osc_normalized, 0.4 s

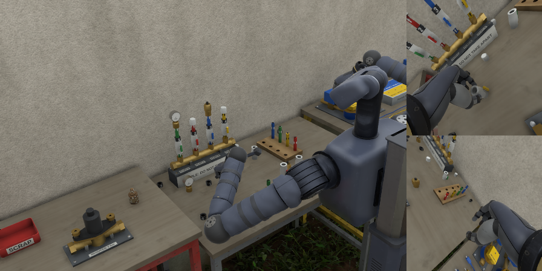R 499 -389 254, 0 1 -100, 87 49 0, 17, tips 15 25 125, 15 70 125, 7 43 74, -10 41 66, -22 39 60. L 510 225 61, 0 0 -100, -100 8 0, 11, tips 15 -29 124, 15 -65 125, 6 -44 72, -10 -40 64, -21 -40 57. Base. Camera -756 1034 1173, 75 -42 -50, -53 -85 -8

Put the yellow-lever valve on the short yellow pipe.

[0.000, 0.000, 0.000, 0.000, 0.000, 0.000, 0.65, 0.000, 0.000, 0.000, 0.000, 0.000, 0.000, 0.000, 0.000, 0.000, 0.000, 0.000, 0.000, 0.000, 0.000, 0.000, 0.034, -0.036, 0.092, 0.001, 0.001, -0.041, 1.00, 0.000, -0.015, -0.004, 0.001, 0.015, -0.007, 0.001, -0.002, -0.026, 0.001, 0.001, -0.025, 0.004, 0.000, -0.008, 0.000, 0.000, 0.000]
